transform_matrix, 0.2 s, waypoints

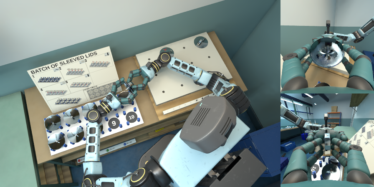R 459 -19 1030, 0 100 0, 100 0 0, 23, tips 18 -20 130, 19 19 130, -19 19 130, -19 -18 131. L 459 1 1030, 3 -100 2, -100 -3 0, 76, tips 19 45 131, 19 -47 132, -19 -47 131, -19 45 131. Base. Camera 102 237 2057, 27 -24 -93, -66 -75 0
right matrix: 0.000 1.000 0.005 0.459 0.001 -0.005 1.000 -0.019 1.000 0.000 -0.001 1.030; gripper: 0.023; thumb: 0.018 -0.020 0.130; index: 0.019 0.019 0.130; middle: -0.019 0.019 0.130; ring: -0.019 -0.018 0.131
left matrix: -0.001 -0.999 0.034 0.459 0.024 -0.034 -0.999 0.001 1.000 0.000 0.024 1.030; gripper: 0.076; thumb: 0.019 0.045 0.131; index: 0.019 -0.047 0.132; middle: -0.019 -0.047 0.131; ring: -0.019 0.045 0.131
base: 0.000 0.000 0.000

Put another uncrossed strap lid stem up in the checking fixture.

right matrix: 0.000 1.000 0.005 0.459 0.001 -0.005 1.000 -0.025 1.000 0.000 -0.001 1.030; gripper: 0.026; thumb: 0.018 -0.021 0.131; index: 0.019 0.021 0.131; middle: -0.019 0.020 0.132; ring: -0.019 -0.021 0.131
left matrix: -0.004 -1.000 0.031 0.458 0.022 -0.031 -0.999 0.004 1.000 -0.003 0.023 1.031; gripper: 0.061; thumb: 0.019 0.036 0.131; index: 0.019 -0.034 0.132; middle: -0.019 -0.031 0.131; ring: -0.019 0.032 0.131
